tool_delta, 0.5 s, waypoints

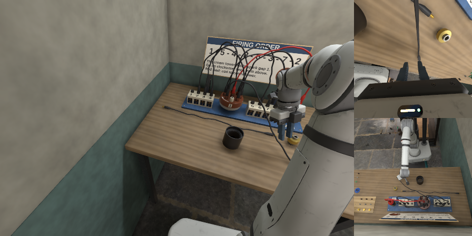R 432 475 405, 20 92 -33, 96 -10 27, 25. Base. Camera 599, 0 68 73, 100 0 0

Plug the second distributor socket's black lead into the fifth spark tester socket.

R506532573500462477500 B501500500
